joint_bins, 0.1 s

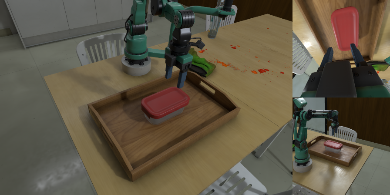R joints -32 18 101 0 90 77, 302 190 178, 0 0 -100, -71 -70 0, 46. Camera 784 183 519, -74 -12 -66, -19 98 4

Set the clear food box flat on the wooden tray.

128 128 127 128 128 128 154
